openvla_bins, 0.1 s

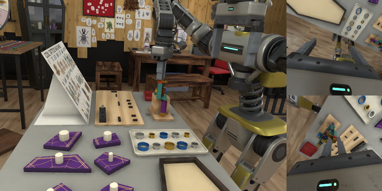R 70 -78 932, -7 95 30, -45 24 -86, 19. L 212 -94 562, -7 95 30, -35 -31 89, 110. Base. Camera 383, 7 -95 -30

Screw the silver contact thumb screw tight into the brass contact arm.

127 124 127 129 121 126 64 128 128 128 128 128 128 255 128 128 128
